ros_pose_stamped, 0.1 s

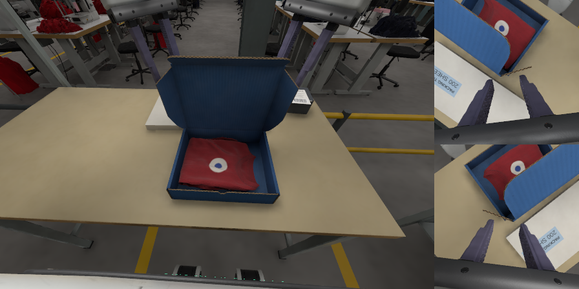R 534 -151 1079, -9 18 -98, 69 72 7, 50. L 535 148 1080, -9 -18 -98, -69 72 -7, 50. Base. Head 3 49. Camera 148 4 1257, 66 3 -75, 5 -100 0
right_pose: {position: {x: 0.5335, y: -0.1505, z: 1.0788}, orientation: {x: -0.370, y: -0.923, z: -0.069, w: 0.077}}
right_gripper: {position: 0.0497}
left_pose: {position: {x: 0.5346, y: 0.1478, z: 1.0797}, orientation: {x: 0.370, y: -0.923, z: 0.067, w: 0.077}}
left_gripper: {position: 0.0504}
base: {forward: 0.0000, left: 0.0000, turn_left: 0.000}
head: {pan: 0.050, tilt: 0.850}

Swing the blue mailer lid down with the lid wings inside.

right_pose: {position: {x: 0.5325, y: -0.1496, z: 1.0790}, orientation: {x: -0.370, y: -0.923, z: -0.069, w: 0.077}}
left_pose: {position: {x: 0.5331, y: 0.1473, z: 1.0798}, orientation: {x: 0.370, y: -0.923, z: 0.068, w: 0.075}}
base: {forward: -0.0001, left: 0.0000, turn_left: 0.000}
head: {pan: 0.052, tilt: 0.850}
